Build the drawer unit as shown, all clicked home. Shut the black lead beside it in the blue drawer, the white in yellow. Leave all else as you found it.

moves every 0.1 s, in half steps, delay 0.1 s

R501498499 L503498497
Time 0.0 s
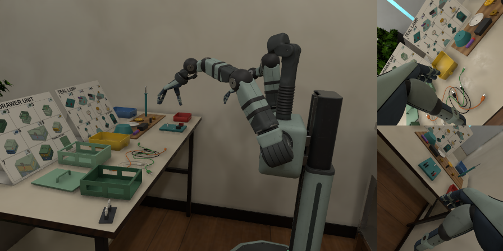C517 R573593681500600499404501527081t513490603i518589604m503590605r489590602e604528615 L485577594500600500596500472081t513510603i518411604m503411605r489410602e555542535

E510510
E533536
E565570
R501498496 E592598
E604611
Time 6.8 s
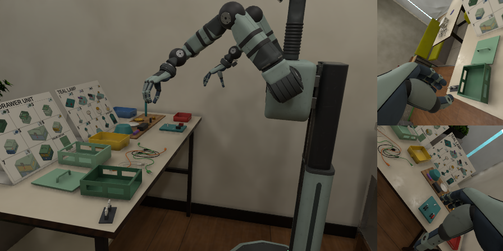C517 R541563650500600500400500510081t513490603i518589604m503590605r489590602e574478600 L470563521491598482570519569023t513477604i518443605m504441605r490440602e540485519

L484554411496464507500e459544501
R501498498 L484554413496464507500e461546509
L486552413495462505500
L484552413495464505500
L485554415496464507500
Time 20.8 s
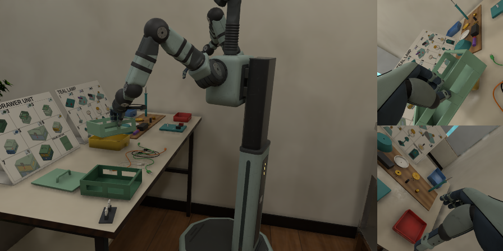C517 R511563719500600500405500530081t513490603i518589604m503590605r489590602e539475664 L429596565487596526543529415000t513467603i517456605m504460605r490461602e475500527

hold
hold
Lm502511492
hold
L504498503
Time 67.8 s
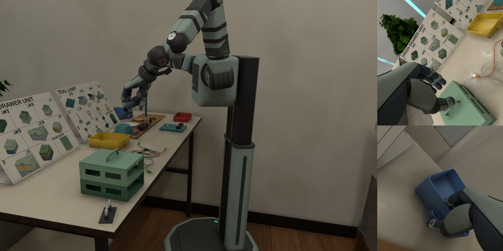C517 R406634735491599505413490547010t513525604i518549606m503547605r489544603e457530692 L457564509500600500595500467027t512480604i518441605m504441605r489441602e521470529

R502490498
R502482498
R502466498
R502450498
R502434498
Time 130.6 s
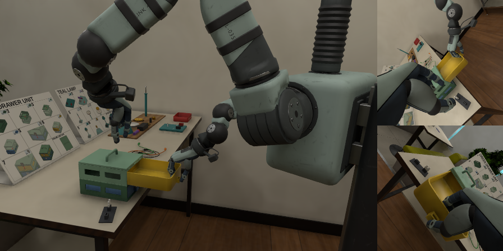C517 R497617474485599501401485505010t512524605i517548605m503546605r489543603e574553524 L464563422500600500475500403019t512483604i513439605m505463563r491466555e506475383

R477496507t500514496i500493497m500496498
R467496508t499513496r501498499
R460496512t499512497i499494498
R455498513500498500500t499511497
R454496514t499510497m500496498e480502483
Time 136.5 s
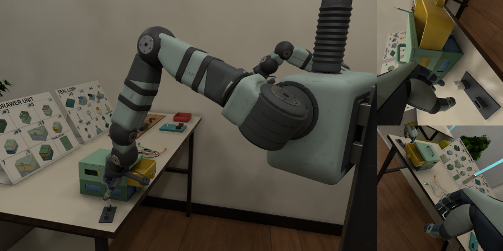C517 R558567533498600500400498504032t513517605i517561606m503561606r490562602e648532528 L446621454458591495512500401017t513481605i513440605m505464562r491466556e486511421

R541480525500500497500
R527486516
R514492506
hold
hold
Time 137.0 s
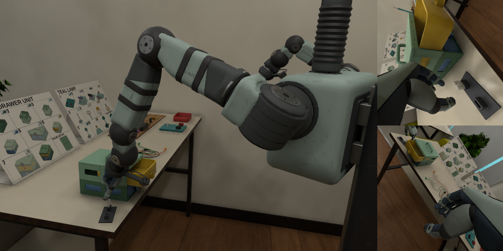C517 R566563538499600500400499504032t513517605i517561606m503561606r490562602e651532526 L446621454458591495512500401017t513481605i513440605m505464562r491466556e486511421

hold
hold
hold
R498498494
hold
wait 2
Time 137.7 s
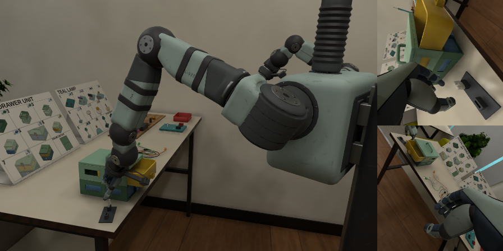C517 R566563538499600500400499504032t513517605i517561606m503561606r490562602e651532526 L446621454458591495512500401017t513481605i513440605m505464562r491466556e486511421

L501504501
L504510504
L507518507
L507524507
L505526503
L503526500
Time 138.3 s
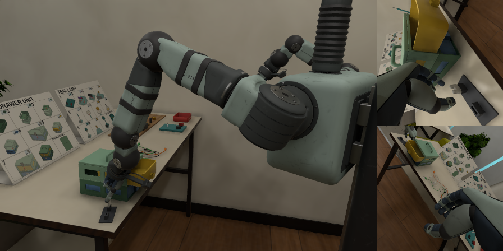C517 R566563538499600500400499504032t513517605i517561606m503561606r490562602e651532526 L447625456458591495512500401017t513481605i513440605m505464562r491466556e485515423

L500522497
L500514497
L500506497
hold
hold
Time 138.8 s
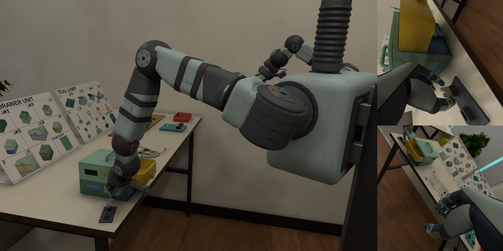C517 R566563538499600500400499504032t513517605i517561606m503561606r490562602e651532526 L447629457458591495512500401017t513481605i513440605m505464562r491466556e484518424

hold
Lt500496500i500504500
Lt500494500i500505500
Lt500494500i500505500
Lt500495500i500505500
Lt500498499i500503499
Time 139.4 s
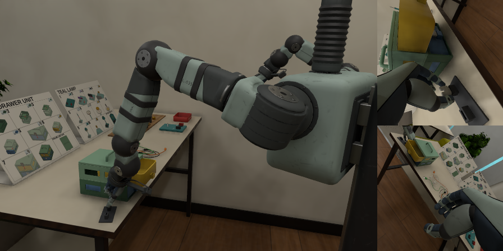C517 R566563538499600500400499504032t513517605i517561606m503561606r490562602e651532526 L447629456458591495512500401010t513477605i513444606m505464562r491466556e484518424

Lt501494498i501507498m500500499r500500499
Lt501490497i502510497m500500497r500500497
Lt501488497i502511497
Li501511497m500500497
Lm500500497r500500498
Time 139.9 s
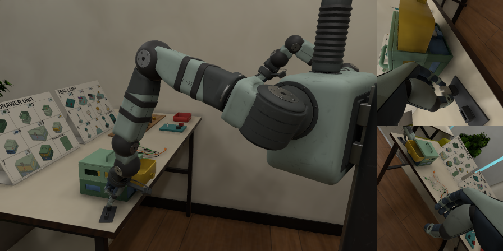C517 R566563538499600500400499504032t513517605i517561606m503561606r490562602e651532526 L447629456458591495512500401008t513475604i513446605m506464559r491466553e484518424

Lr500500498
Lm500500497r500500498
Lr500500498
L500498497
L500494497m500500498r500499498
L500488497
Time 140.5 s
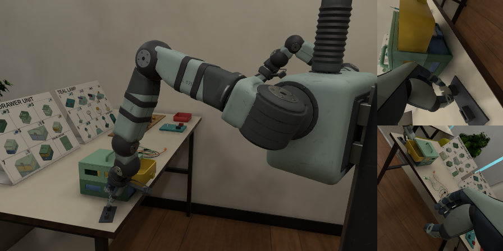C517 R566563538499600500400499504032t513517605i517561606m503561606r490562602e651532526 L447629456458591495512500401008t513475604i513446605m506464555r491466550e484518424

L500482497
L503474497m500499499r500499498
L509464495500502503500
L520454493500504503500
L532448488497506503500
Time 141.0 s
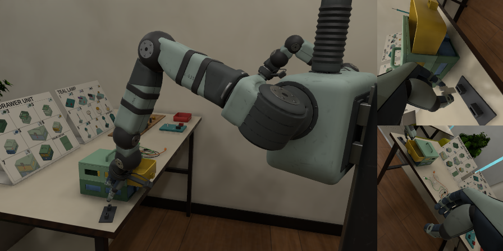C517 R566563538499600500400499504032t513517605i517561606m503561606r490562602e651532526 L448622456457590495511500401009t513475604i513446605m506463553r491464547e486513423

L546444486496510504500
L562444485494512505500
L573450491493514507500
L578458503491514508500
L577470520491516508500
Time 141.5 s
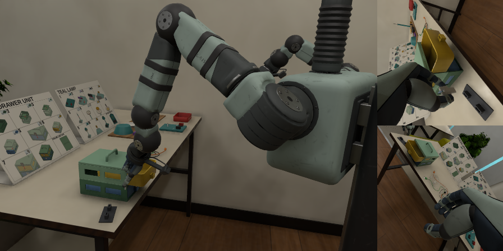C517 R566563538499600500400499504032t513517605i517561606m503561606r490562602e651532526 L465608454452587495500494400009t513475604i513446605m506463553r491464547e500496425

L570482539491516508500e567478536
R500500497 L559492557493516507500e554488530
L544496571493514507500e531498520
L530498573493512507500e509504510
L516498566494510505500e498508507
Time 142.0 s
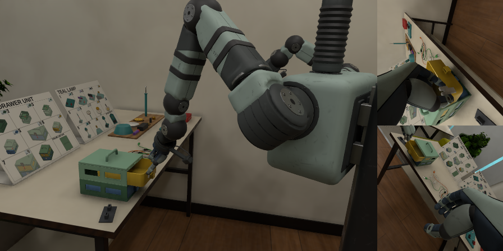C517 R566564538499600500400499504032t513517605i517561606m503561606r490562602e650532526 L479605469445583495487486402009t513475604i513446605m506463553r491464547e511493431

L508500551496508504500e497512508
L505500536497506503500e497510508
L503498521499504501500e496508504
hold
hold
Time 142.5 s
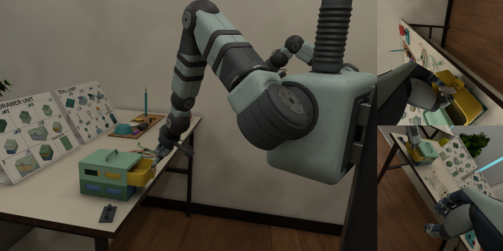C517 R566564538499600500400499504032t513517605i517561606m503561606r490562602e651532526 L480605479443582496483483403009t513475604i513446605m506463553r491464547e510495432

hold
hold
L500504500501500501500
L499508501
L498512504504502502500
L498514507505502503500e481518503
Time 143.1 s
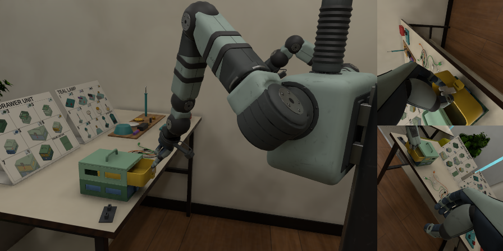C517 R566564538499600500400499504032t513517605i517561606m503561606r490562602e651532526 L480607479442582497482484403009t513475604i513446605m506463553r491464547e509496433

L498514504e476520500
L499510501503500503500e480516499
L500504500e489510499
Lt500489497r500499500e496506501
hold
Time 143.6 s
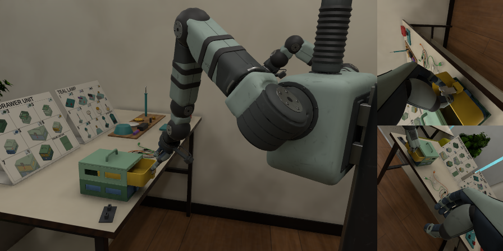C517 R566564538499600500400499504032t513517605i517561606m503561606r490562602e651532526 L479609481441581499482486403009t513475604i513446605m506463553r491464547e506499433

hold
L497500497500504500500
L496502501500506500500
L496502501499504501500
L499502501
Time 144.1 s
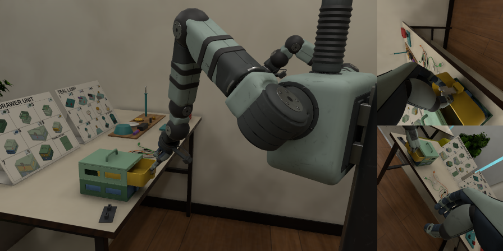C517 R566564538499600500400499504032t513517605i517561606m503561606r490562602e651532526 L479610481441580500480485403009t512475604i513446605m506463553r491463547e505500433

L500504500
hold
L500502497
L500502497499500499500
L503500497
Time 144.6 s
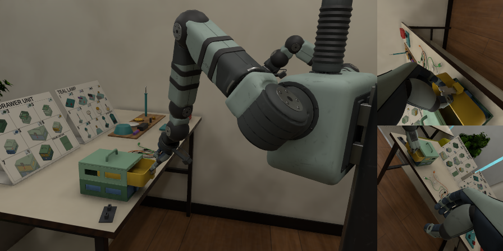C517 R566564538499600500400499504032t513517605i517561606m503561606r490562602e651532526 L479611482440580500480484403009t512475604i513446605m506463553r491463547e505500433

R500498497 L503500497
hold
hold
L502498496
L500496494
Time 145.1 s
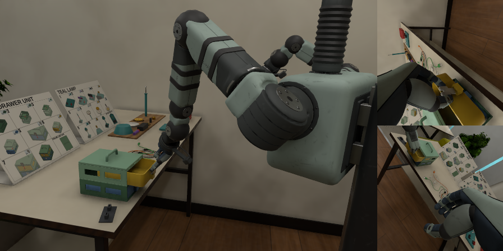C517 R566564538499600500400499504032t513517605i517561606m503561606r490562602e651532526 L479611482441581499480484403009t512475604i513446605m506463553r491463547e505500433

hold
L499496496
L500500494
hold
L502502496
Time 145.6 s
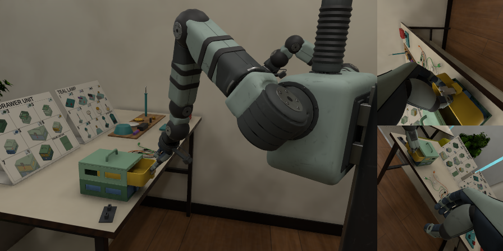C517 R566564538499600500400499504032t513517605i517561606m503561606r490562602e651532526 L479610481441581499480484403009t512475604i513446605m506463553r491463547e505500433

L501502499
L503502497
hold
hold
hold
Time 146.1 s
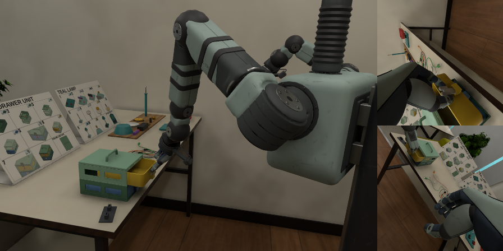C517 R566564538499600500400499504032t513517605i517561606m503561606r490562602e651532526 L480611481441581499480484403009t512475604i513446605m506463553r491463547e505500433

L500498500
L501500501501500499500
L501500501503500497500
L500502500506502495500
L497502497509502492500
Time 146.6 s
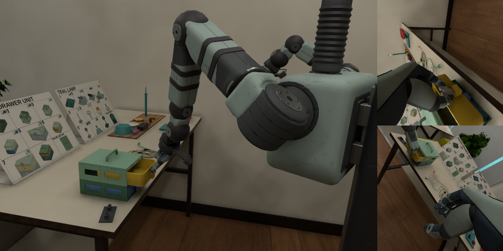C517 R566564538499600500400499504032t513517605i517561606m503561606r490562602e651532526 L480611482442581500479486403009t512475604i513446605m506463553r491463547e505501433

L498502494513502491500
L496502493516502488500
L493502493516502485500t503489497
L493504493515502484500
L495504494514502485500
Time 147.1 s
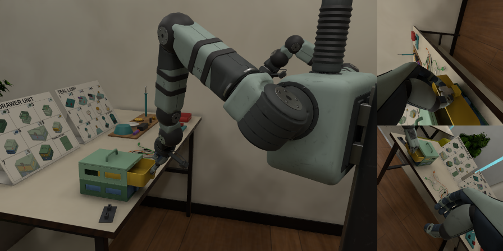C517 R566564538499600500400499504032t513517605i517561606m503561606r490562602e651532526 L479612481451586512477500403009t513475604i513446605m506463553r491463547e496503427

L496502496509502492500
hold
hold
hold
L492498500499500496500
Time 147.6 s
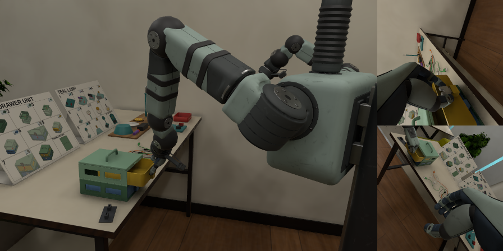C517 R566564538499600500400499504032t513517605i517561606m503561606r490562602e651532526 L478612481455588517476506403009t513475604i513446605m506463553r491463547e491505424

L479498503499500493500t500489497
L464498505498500491500
L460498506498500491500
L458498508496500490500
L463498506498500491500
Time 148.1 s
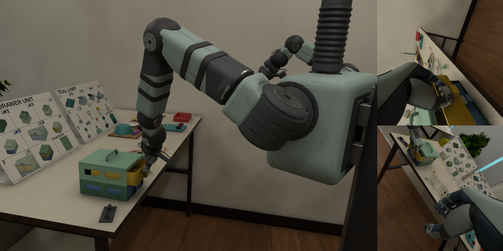C517 R566564538499600500400499504032t513517605i517561606m503561606r490562602e651532526 L470612483462591514476505403009t513475604i513446605m506463553r491463547e489507421

L476500503499500493500
L489504499
L496506498
L497508497
L500510497
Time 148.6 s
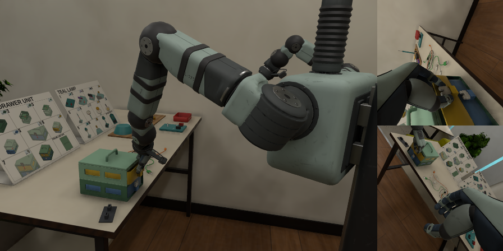C517 R566563538499600500400499504032t513517605i517561606m503561606r490562602e651532526 L467613484465593514476506403009t513475604i513446605m506463553r491463547e487508421

hold
L497504497
L497498497
L497494497
L500492497
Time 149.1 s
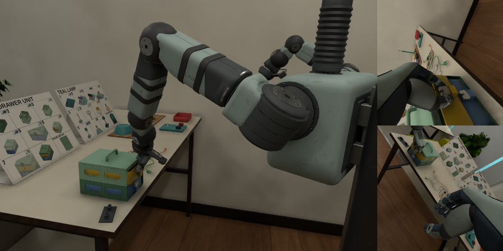C517 R566564538499600500400499504032t513517605i517561606m503561606r490562602e650532526 L467613484465593514476506403009t512475604i513446605m506463553r491463547e487509421

Lt500493498i501508498
Lt500496499i501505499m500500501r500501500
Lm500500502r500501501
Lr500501502
Lm500500502
L496500498
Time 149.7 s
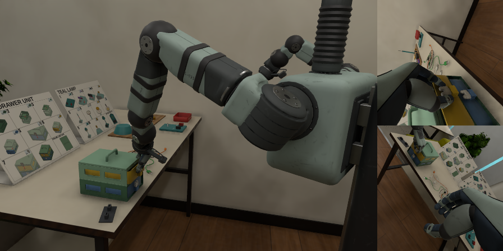C517 R566563538499600500400499504032t513517605i517561606m503561606r490562602e651532526 L467612484465593514476505403010t512476604i513445605m506463554r491464548e487508420

L492500500
L486502499
L484504501
L484504501
L487502501
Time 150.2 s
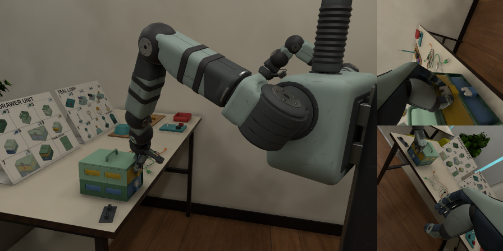C517 R566563538499600500400499504032t513517605i517561606m503561606r490562602e651532526 L464613485465593514476506403010t512476604i513445605m506463556r491465549e486509420

Lt500494498i501507498
Lt500493498i501508498
Lt500491498i501509497m500500499r500500499
Lt500490498i501510497m500500498
Lt500492498i501508498
Lt500497500i500502500m500500501
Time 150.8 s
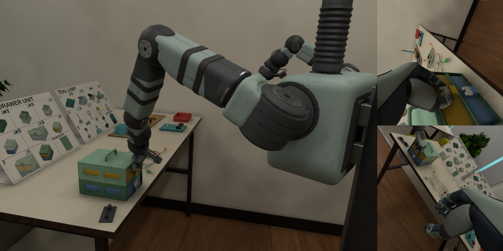C517 R566564538499600500400499504032t513517605i517561606m503561606r490562602e651532526 L463613485465592514476506403010t513477605i512445605m505463555r491465548e486510421

Lt500501500i500499500m500500501r500500501
hold
Lt500501500i500499500
Lt500501500i500499500
Lt500504500i500497500
Lt500506500i500494500m500500502r500501502
Li500495500m500501505r500501504
Li500498500m500500506r500501504
L500500497t500501500m500500507r500501504
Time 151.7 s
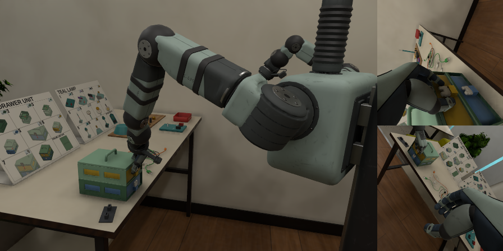C517 R566563538499600500400499504032t513517605i517561606m503561606r490562602e650532526 L463613485465592514476506403019t513483605i513439605m505464558r491466552e486510420

L516494494
L533488489t500499500m500499505
L545484487m500499501
L546484486m500500499
L529490490
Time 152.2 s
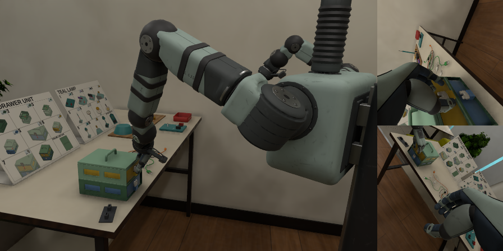C517 R566564538499600500400499504032t513517605i517561606m503561606r490562602e651532526 L468611483465593514476506403019t513482605i513439605m505463565r491466555e488506420

hold
L500500497m500500499
hold
Ri500501500m500501499
Rt500497500i500504500m500497498r500499499
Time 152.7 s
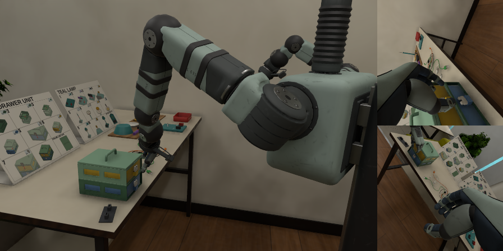C517 R566564538499600500400499504032t513517605i517561606m503561606r490562602e651532526 L472610483465593514476505403019t513482605i513439605m505463563r491466555e489504421

Rt499489501i498513501m501485489r500489495
Rt500480500i497520500m501477474r501475479
Rt500477498i496520498m501480466r502473463
Rt500483497i497515497m501490472r501485465
Rt500490498r501496477
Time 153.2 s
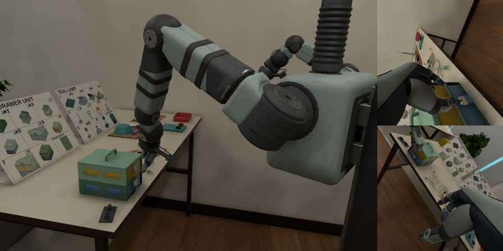C517 R566564538499600500400499504048t513499605i515581606m504539580r491537581e651532526 L472610483465593514476505403019t513482605i513439605m505463563r491466555e489504420

Rm501499494r500501490
Rm500500496r500500494
Rm500501497
hold
R499504501501502499500t500503501i500492500 L507500496
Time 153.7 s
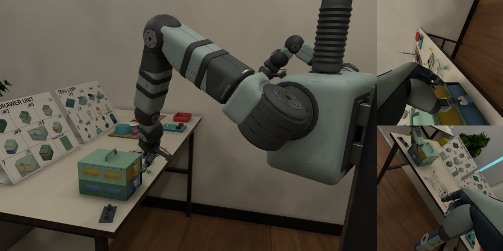C517 R566564538499600500400499504061t513489603i513589604m505536563r491534556e651532526 L472610483465593514476505403019t513482605i513439605m505463563r491466555e489504420

R497516511501504499500t500507501i500488496 L519500494
R493536528500506500500t500509499i500487491 L532502493504506504500
R486556547500510500500t500510494i500489488 L541508495506514510500
R482572558500514500500t500511489i500491491 L543516500508522515500
R479578567500514500500t500511488i500491496 L534520505509528519500
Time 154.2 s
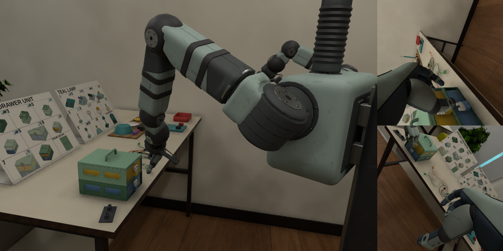C517 R564573545500600500400500509040t513501601i513571594m505537562r491534555e649534527 L479611482461590519470507405019t513482605i513439605m505463563r491466555e490505422

R479582570500516500500t500510492i501490499 L528522507510530520500
R478582568503516500500t501510496i501495500 L528522507513532521500
R481580565503516500500t501510499i501495500 L527522506513532521500
R481576563501514501500t500502499i501496499m500500499e462522518 L525522507511532522500
R484562554501512501500t500498500i500499500m500499500e464522516 L526522509511532522500
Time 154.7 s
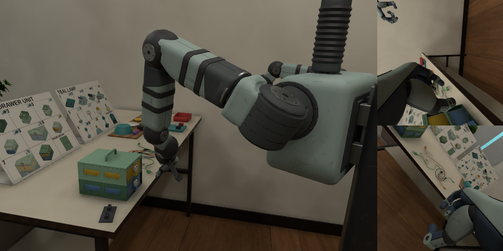C517 R559592562500600499402501522021t514516591i514561592m505537562r491534555e643537530 L485616485454581537446508416019t513482605i513439605m505463563r491466555e488513425

R491544538501508501500t500500499i500499500m500499500 L526522509511532522500
R493524519503506500500t501503500m500500501 L525520507513532521500
L525522504512530519500
Rt500501500i500499500m500501500 L520518504510526518500
Rt500503499i501496499m500500498r500500499 L514512504508518512500
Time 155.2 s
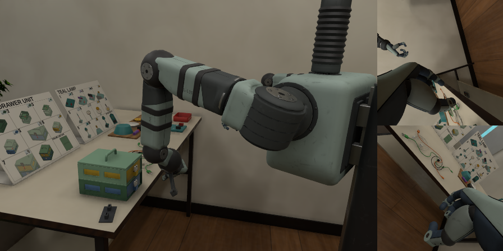C517 R556603571500600500404500529017t514518591i514558592m505536563r491534555e638540533 L493622488453566559423502437019t513482605i513439605m505463563r491466555e486526429

R501498499t500502500i500501500m500500499r501500500 L510506502504512507500
hold
Rm500500501r500500501
hold
hold
